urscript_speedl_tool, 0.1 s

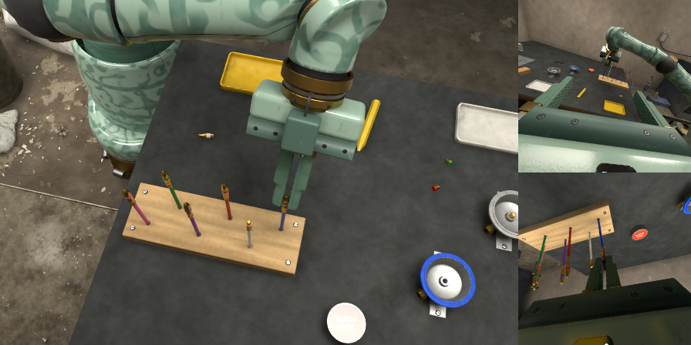R 33 487 185, -17 81 -56, 96 0 -28, 7. L 152 387 624, -19 10 -98, -98 -6 18, 110. Camera 627, 0 92 40, 100 0 0

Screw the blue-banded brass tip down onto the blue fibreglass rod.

speedl(in_tool([0.005, 0.006, -0.004, 0.00, 0.00, 0.00]), a=5) # right
rq_move(244) # right
speedl(in_tool([0.000, -0.001, -0.007, 0.01, 0.00, 0.00]), a=5) # left
rq_move(0) # left
